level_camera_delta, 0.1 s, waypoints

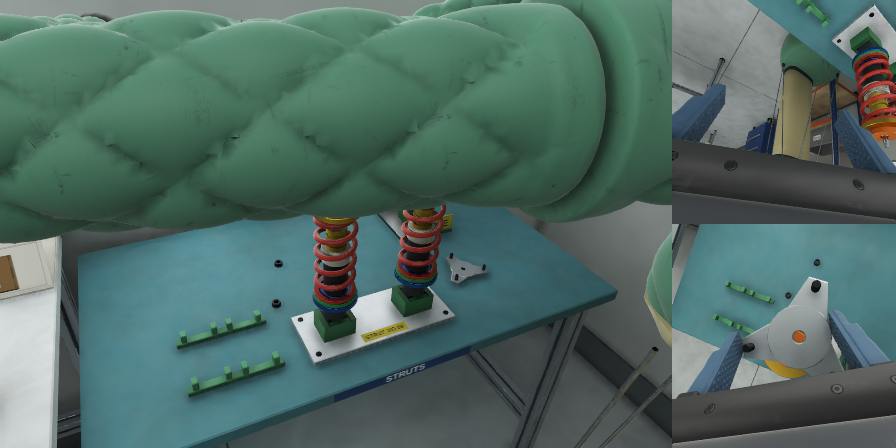R -4 357 729, -43 86 28, 54 0 84, 85. L -247 360 636, 38 86 -34, 67 0 75, 110. Camera 744, 1 55 83, 100 -2 0

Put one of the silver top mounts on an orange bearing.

R504514480500502499490 L500500501500499501500
